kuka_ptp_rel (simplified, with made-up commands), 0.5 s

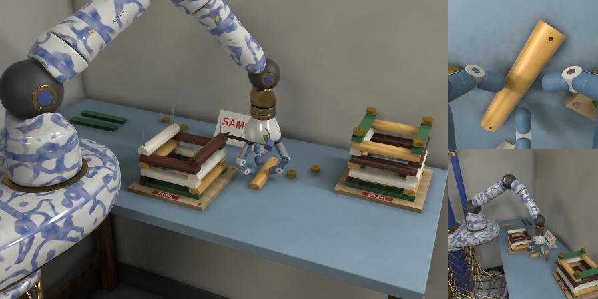R joints 8 53 -21 93 26 40 -147, 524 -198 817, -1 0 -100, -25 97 0, 43, tips 0 -29 133, 26 15 132, -25 15 132. Torso joints 563. Base. Camera -430 -826 1463, 70 55 -46, 61 -79 0

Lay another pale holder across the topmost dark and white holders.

PTP_REL {A1 0.55, A2 1.99, A3 0.92, A4 -1.05, A5 0.11, A6 -1.10, A7 -0.05}
GRIP(42.7)
